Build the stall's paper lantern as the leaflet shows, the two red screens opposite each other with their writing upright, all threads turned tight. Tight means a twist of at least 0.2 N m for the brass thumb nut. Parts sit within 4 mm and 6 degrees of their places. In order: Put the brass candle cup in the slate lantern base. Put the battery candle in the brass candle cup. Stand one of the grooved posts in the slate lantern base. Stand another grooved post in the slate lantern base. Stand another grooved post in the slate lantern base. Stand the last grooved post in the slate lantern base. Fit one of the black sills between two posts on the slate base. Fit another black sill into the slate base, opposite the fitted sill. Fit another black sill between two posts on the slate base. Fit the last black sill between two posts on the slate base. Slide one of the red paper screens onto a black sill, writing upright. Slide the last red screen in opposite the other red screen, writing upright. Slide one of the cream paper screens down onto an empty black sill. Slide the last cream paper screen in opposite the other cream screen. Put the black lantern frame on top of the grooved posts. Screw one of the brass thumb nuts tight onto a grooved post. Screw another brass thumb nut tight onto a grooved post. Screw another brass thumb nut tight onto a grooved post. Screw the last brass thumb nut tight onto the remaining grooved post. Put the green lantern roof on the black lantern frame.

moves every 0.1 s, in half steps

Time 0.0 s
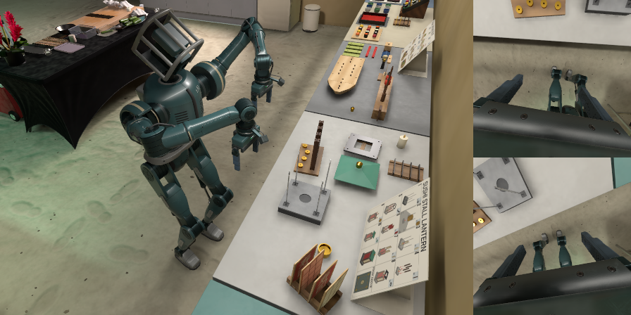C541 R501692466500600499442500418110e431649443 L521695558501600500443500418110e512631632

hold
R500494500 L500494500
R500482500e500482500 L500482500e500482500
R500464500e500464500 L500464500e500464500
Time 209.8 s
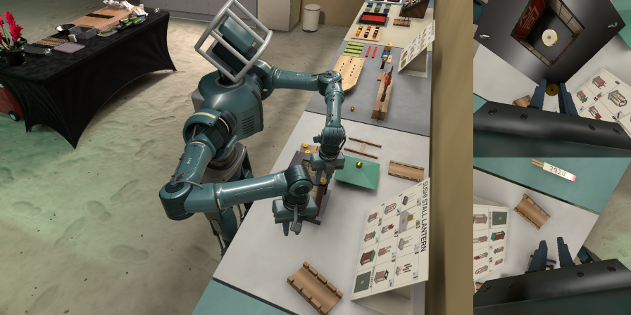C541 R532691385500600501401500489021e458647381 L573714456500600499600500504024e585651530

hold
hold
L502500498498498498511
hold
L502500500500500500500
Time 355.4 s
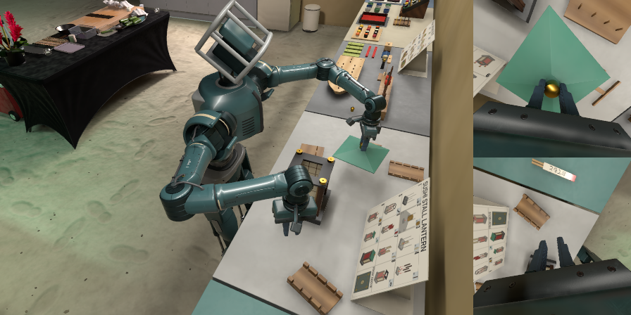C541 R532691385500600501401500489021e458648381 L627717511501600500519500598027e591659578

L460392452500556500500
L451396454500560500500
L439406458500564500500e497452481
L425418464500564500500
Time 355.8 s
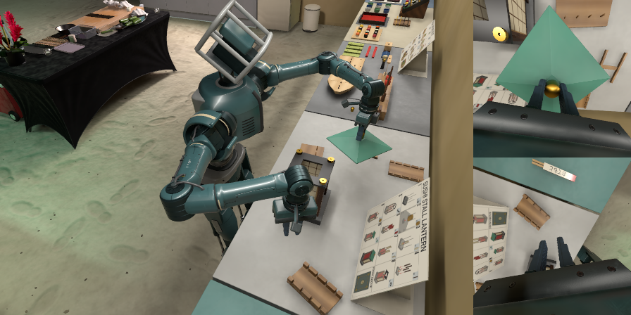C541 R532691385500600501401500489021e458648381 L616696501501600499560500580027e591649573

L411434473500564500500
L400450479500566500500
L388468488500566500500
L383482493500562502500e498490498
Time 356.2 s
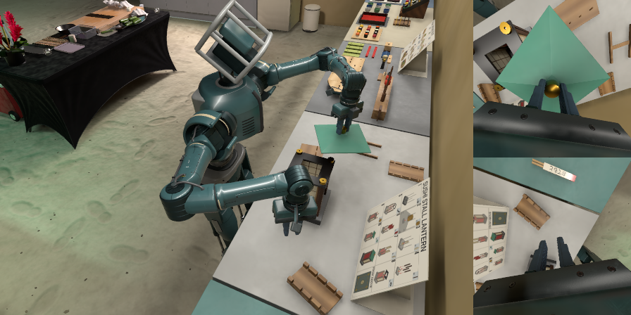C541 R532691385500600501401500489021e458648381 L593687497501600499591499542027e591644572

L385490497500558502500e499490496
L397496497500552502500e500494488
L427512497500538502500e502504488
L462528497500520502500e503510494
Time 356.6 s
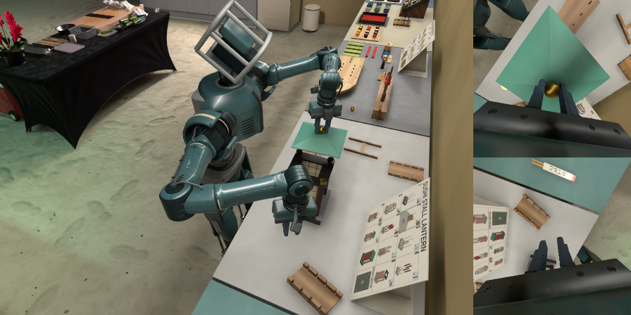C541 R532691385500600501401500489021e458648381 L576686496500600498599500512027e591643570

L486524499
hold
L500500500
hold
L499500496
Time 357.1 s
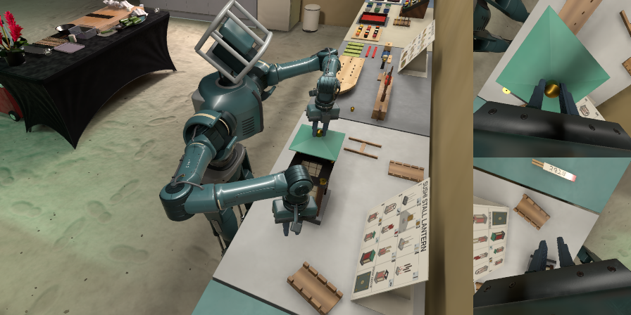C541 R532691385500600501401500489021e458648381 L574690496499600498600501509027e591644570

L491500480504500501500
L483500460506500501500
L479500449506500501500
L477500447504500501500
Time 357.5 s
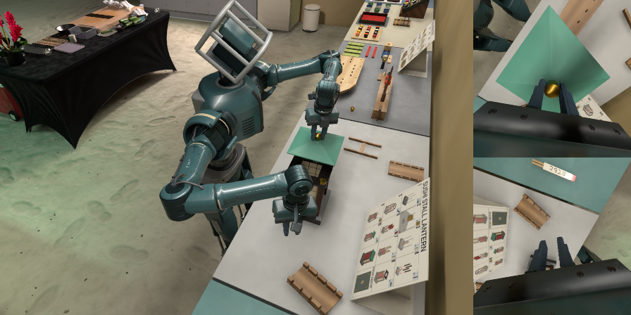C541 R532691385500600501401500489021e458648381 L571690491499600501600501509027e591643560

L477500449504500501500
L479500449506500501500
L480506454506500501500
L483516462506500501500e490498453
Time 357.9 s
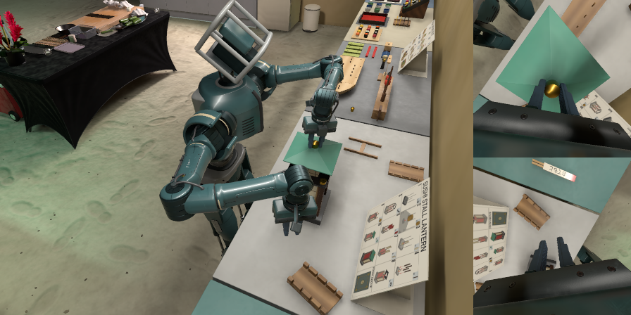C541 R532691385500600501401500489021e458648381 L566691479498600506600502509027e590643547

L490526476504500503500
L498530489504500503500
L502530498
L502524500
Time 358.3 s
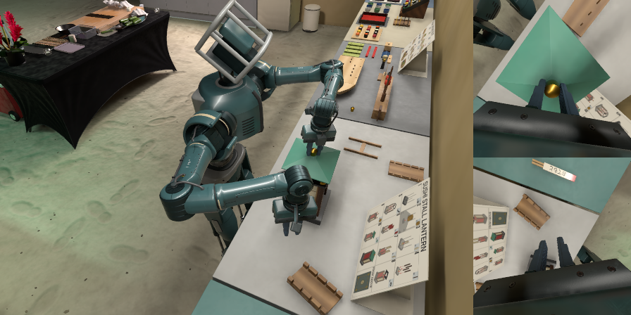C541 R532691385500600501401500489021e458648381 L565697476496600509600503509027e589645542

L500514498
L501508494
L501504492498500498500
L503502492496500497500
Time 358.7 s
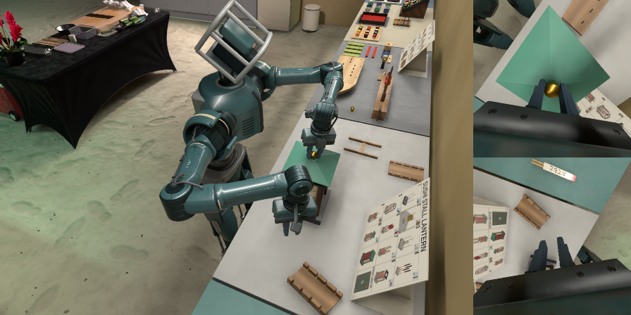C541 R532691385500600501401500489021e458648381 L565699475497600508600503509027e589647542

L503502496494500499500
L500504498490500498500
L500506500491500496500
L500508502491500496500
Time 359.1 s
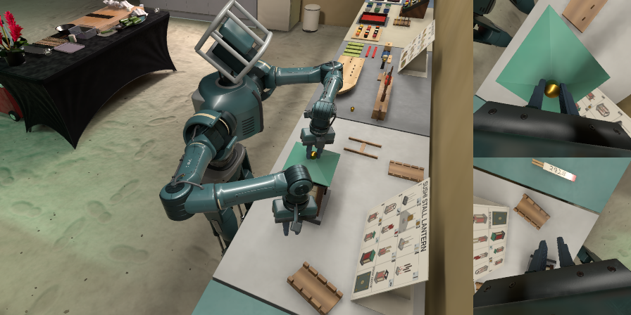C541 R532691385500600500401500489021e458648381 L565700475498600504600501509027e590647544

L499510504492500497500
L499512504
L500510502498500500500
hold
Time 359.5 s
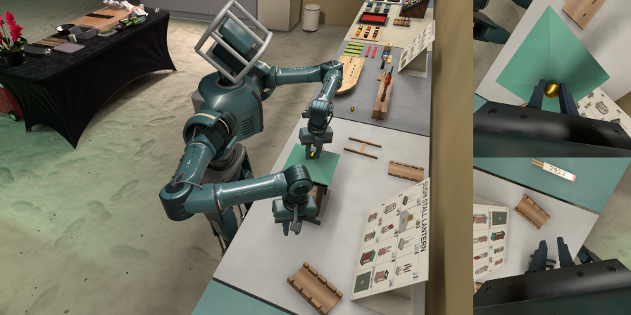C541 R532691385500600501401500489021e458648381 L565700476500600500600500509027e590648546

hold
hold
L500504500
L500504500502500500516
L500502500
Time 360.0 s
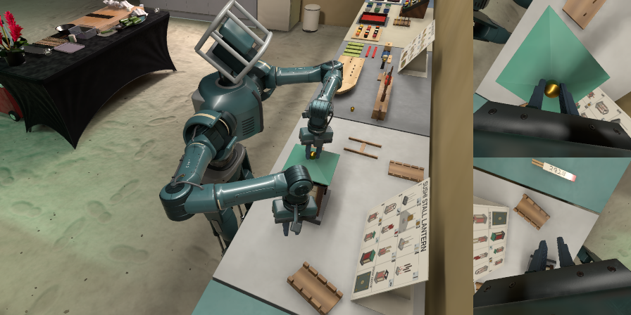C541 R532691385500600501401500489021e458648381 L565701476500600500600500509031e590648547

hold
hold
L500496500
L500476500
